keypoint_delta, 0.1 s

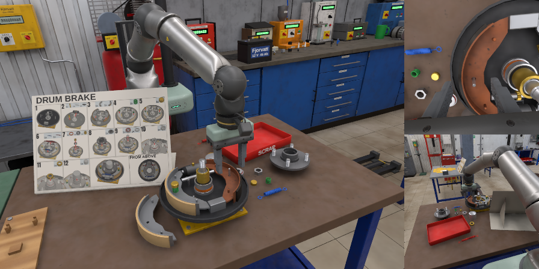R 54 386 585, 0 100 0, -93 0 -37, 56. Camera 487, -3 44 90, 100 6 0

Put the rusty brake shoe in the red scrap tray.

R500514500500500500500500500
